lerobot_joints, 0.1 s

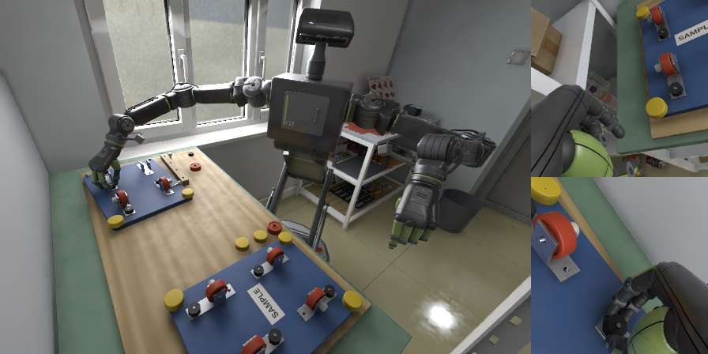R joints 43 78 -52 73 89 -42 -8, 490 -576 45, 0 0 -100, 100 -5 0, 16, tips 11 30 124, 25 60 124, 4 62 125, -9 41 58, -21 41 52. L joints 62 74 -53 114 70 -69 28, 476 333 177, 0 0 -100, -99 17 0, 14, tips 15 -26 124, 15 -67 125, 6 -43 74, -9 -40 66, -21 -39 59. Torso joints 340. Base. Camera 972 176 565, -81 -28 -52, -37 93 8
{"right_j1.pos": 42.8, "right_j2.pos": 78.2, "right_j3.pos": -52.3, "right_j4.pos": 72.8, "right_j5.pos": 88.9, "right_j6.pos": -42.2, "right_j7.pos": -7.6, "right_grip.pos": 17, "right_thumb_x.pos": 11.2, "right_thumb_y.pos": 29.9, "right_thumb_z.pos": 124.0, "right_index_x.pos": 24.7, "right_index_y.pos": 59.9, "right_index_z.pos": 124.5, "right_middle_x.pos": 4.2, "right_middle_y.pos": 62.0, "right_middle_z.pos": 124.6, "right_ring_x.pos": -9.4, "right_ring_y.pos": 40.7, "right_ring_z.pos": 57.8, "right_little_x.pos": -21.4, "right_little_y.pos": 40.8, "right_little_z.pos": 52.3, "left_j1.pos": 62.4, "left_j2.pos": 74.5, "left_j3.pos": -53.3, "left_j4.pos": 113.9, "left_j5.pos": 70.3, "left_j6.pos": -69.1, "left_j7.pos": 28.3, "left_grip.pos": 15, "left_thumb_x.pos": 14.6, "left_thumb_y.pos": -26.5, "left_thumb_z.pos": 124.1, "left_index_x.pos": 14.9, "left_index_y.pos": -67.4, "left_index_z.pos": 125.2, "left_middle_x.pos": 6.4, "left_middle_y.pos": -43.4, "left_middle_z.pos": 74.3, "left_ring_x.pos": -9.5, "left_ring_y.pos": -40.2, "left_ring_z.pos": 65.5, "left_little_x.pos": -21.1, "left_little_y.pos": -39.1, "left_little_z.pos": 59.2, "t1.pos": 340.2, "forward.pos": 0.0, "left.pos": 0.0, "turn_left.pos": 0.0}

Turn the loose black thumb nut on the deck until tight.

{"right_j1.pos": 43.2, "right_j2.pos": 78.8, "right_j3.pos": -53.2, "right_j4.pos": 75.0, "right_j5.pos": 82.3, "right_j6.pos": -41.4, "right_j7.pos": 3.4, "right_grip.pos": 1, "right_thumb_x.pos": 18.9, "right_thumb_y.pos": 63.7, "right_thumb_z.pos": 109.1, "right_index_x.pos": 21.6, "right_index_y.pos": 46.2, "right_index_z.pos": 119.6, "right_middle_x.pos": 5.0, "right_middle_y.pos": 46.5, "right_middle_z.pos": 117.5, "right_ring_x.pos": -10.4, "right_ring_y.pos": 41.7, "right_ring_z.pos": 56.8, "right_little_x.pos": -21.2, "right_little_y.pos": 41.3, "right_little_z.pos": 50.8, "left_j1.pos": 62.4, "left_j2.pos": 74.4, "left_j3.pos": -53.3, "left_j4.pos": 113.9, "left_j5.pos": 70.3, "left_j6.pos": -69.2, "left_j7.pos": 28.4, "left_grip.pos": 15, "left_thumb_x.pos": 13.9, "left_thumb_y.pos": -26.2, "left_thumb_z.pos": 124.0, "left_index_x.pos": 14.4, "left_index_y.pos": -67.6, "left_index_z.pos": 124.9, "left_middle_x.pos": 6.4, "left_middle_y.pos": -43.5, "left_middle_z.pos": 74.5, "left_ring_x.pos": -9.5, "left_ring_y.pos": -40.2, "left_ring_z.pos": 65.6, "left_little_x.pos": -21.4, "left_little_y.pos": -39.1, "left_little_z.pos": 60.1, "t1.pos": 340.1, "forward.pos": 0.1, "left.pos": -0.1, "turn_left.pos": 0.0}
